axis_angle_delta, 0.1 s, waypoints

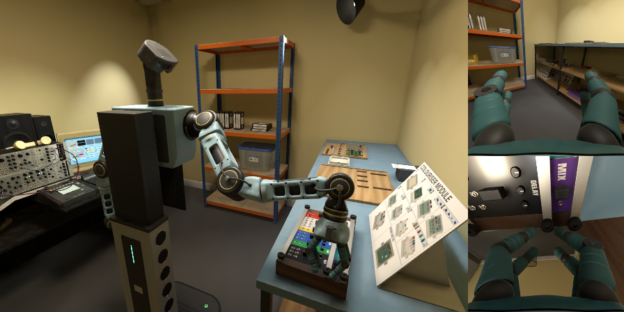R -135 -705 938, -27 5 -96, -13 -99 -1, 24, tips 18 -20 131, 19 20 131, -19 20 131, -19 -21 131. L 205 260 733, 83 -54 10, -55 -84 4, 112, tips 19 66 131, 19 -66 131, -19 -66 131, -19 66 131. Base. Camera -698 -720 1401, 86 42 -28, 44 -90 -2

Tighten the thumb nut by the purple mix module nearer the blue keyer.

right position: 0.2 -1.1 -1.2; rotation: 0.01 -0.02 1.00 40.5; thumb: 0.0 0.0 0.0; index: 0.0 -0.1 0.0; middle: 0.0 0.2 0.0; ring: 0.0 -0.1 0.0
left position: 0.1 0.0 0.0; rotation: -0.67 0.72 -0.20 0.1
base: -0.1 0.0 0.0
